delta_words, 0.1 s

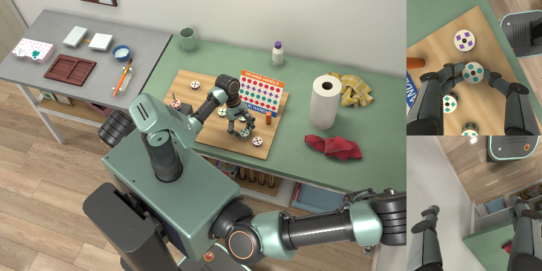R 288 1362 498, 0 100 0, -73 0 69, 126, tips 0 -75 146, 12 74 147, -12 74 147. L -15 1470 980, 20 94 -27, -81 0 -59, 30, tips 0 23 145, 12 -24 146, -12 -25 146. Base. Camera 1516, -10 83 55, 99 12 0

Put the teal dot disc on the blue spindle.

R right 0 L left 27 up 28 away 11 ccw 1 close 15t500490497i500510497m500507498 B500500500
